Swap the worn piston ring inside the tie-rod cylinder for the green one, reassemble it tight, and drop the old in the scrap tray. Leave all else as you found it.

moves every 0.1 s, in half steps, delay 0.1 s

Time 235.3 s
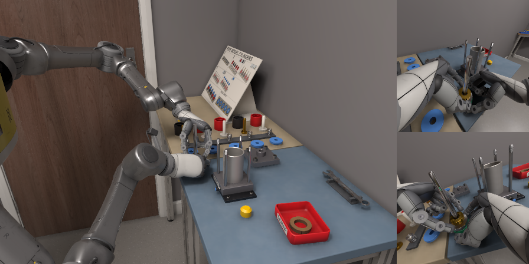C524 R494619452513559580599500484026t514520634i517578635m507548568r489547560e433617336 L494611454490579440401500515026t514478634i516421635m507453580r489456571e407552544

L496500500498476500500
L496500500500478498500
L496500498500474498500
L492502494500450500500
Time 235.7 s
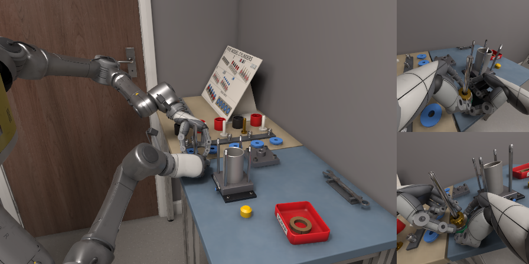C524 R494619452513558580599500484026t514520634i517578635m507548568r489547560e433617336 L494611454501579438400500498026t514478634i516421635m507453580r489456571e402564544

L490502497502424500500e486610455
L490498497500418500500e503600440
L492496494500428498500t500498500e519578435
L496500494500456498500t501495500i500504500
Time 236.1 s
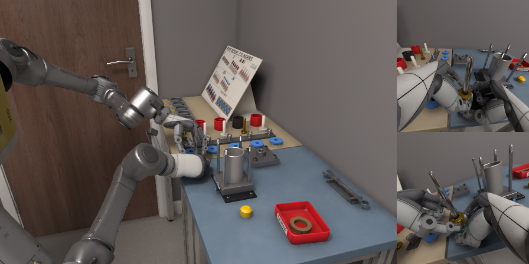C524 R494619452513559580599500484026t514520634i517578635m507548568r489547560e433617336 L493611454529579445412499452026t514478634i516421635m507453580r489457571e399583536

L498502496502484500500t501495500
L500500498502496502500t501495500i500504500
Lt500500499i500504500
Lt500501500i500504500
